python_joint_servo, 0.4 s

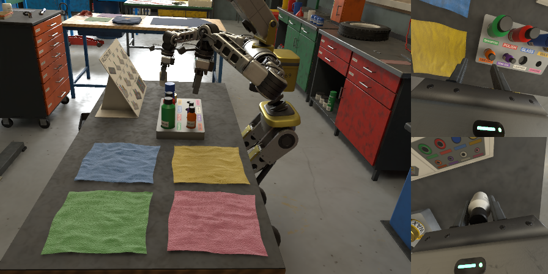R joints 97 43 -94 94 -93 84 -128, 513 -199 903, 18 0 -98, -2 -100 0, 41. L joints 121 79 -88 114 103 -108 37, 362 359 1042, 18 -1 -98, -1 -100 1, 52. Torso joints 320. Base. Camera 422 1596 1474, -8 -89 -46, -100 6 6
right.servo_j([1.701, 0.752, -1.637, 1.648, -1.615, 1.473, -2.226])
right.gripper.move(0.041)
left.servo_j([2.107, 1.374, -1.541, 1.984, 1.806, -1.883, 0.642])
left.gripper.move(0.052)
torso.move(0.320)
base.move(0.000, 0.000, 0.000)

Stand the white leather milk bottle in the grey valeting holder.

right.servo_j([1.765, 0.722, -1.594, 1.689, -1.560, 1.553, -2.175])
right.gripper.move(0.036)
left.servo_j([2.107, 1.375, -1.540, 1.984, 1.806, -1.883, 0.642])
